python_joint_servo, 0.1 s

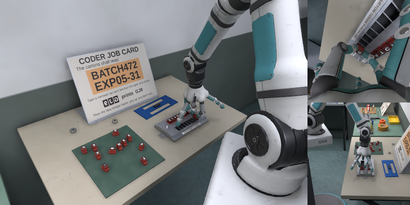R joints 51 26 121 -20 35 9, 303 -374 49, -16 -12 -98, 73 -68 -4, 84, tips 0 -16 147, 112 -36 129, 10 13 148, -69 95 129, -112 -36 129. Torso joints 701. Camera 174 427 604, 33 -77 -55, -90 -43 6
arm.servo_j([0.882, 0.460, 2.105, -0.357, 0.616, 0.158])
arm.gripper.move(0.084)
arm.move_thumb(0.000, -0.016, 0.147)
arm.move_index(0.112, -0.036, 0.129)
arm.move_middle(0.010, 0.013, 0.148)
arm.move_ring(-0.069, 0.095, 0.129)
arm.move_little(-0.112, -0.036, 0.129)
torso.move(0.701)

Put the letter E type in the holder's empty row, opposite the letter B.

arm.servo_j([0.882, 0.463, 2.106, -0.360, 0.611, 0.161])
arm.gripper.move(0.069)
arm.move_thumb(0.000, -0.014, 0.146)
arm.move_middle(0.008, 0.009, 0.146)
